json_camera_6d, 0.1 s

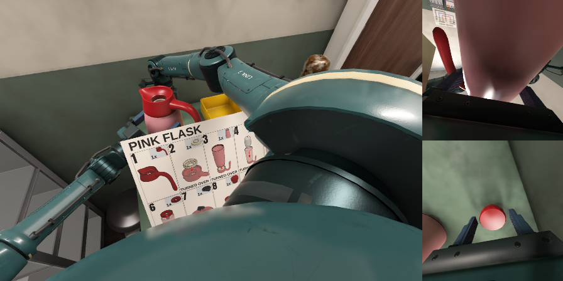R -177 -120 776, 1 66 75, -9 -75 66, 70. L -141 -67 529, 64 -69 34, -76 -49 43, 107. Base. Head -51 48. Camera 543, 0 -66 -75
{"right": {"position": [-0.177, -0.120, 0.776], "rotation": [-0.996, 0.072, -0.049, -0.086, -0.746, 0.660], "gripper": 0.070}, "left": {"position": [-0.141, -0.067, 0.529], "rotation": [0.131, 0.532, 0.837, -0.760, -0.488, 0.429], "gripper": 0.107}, "base": [0.000, 0.000, 0.000], "head": [-0.897, 0.843]}

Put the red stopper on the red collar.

{"right": {"position": [-0.177, -0.121, 0.776], "rotation": [-0.996, 0.073, -0.049, -0.087, -0.746, 0.660], "gripper": 0.030}, "left": {"position": [-0.140, -0.067, 0.528], "rotation": [0.132, 0.534, 0.835, -0.760, -0.487, 0.432], "gripper": 0.097}, "base": [0.000, 0.000, 0.000], "head": [-0.896, 0.843]}
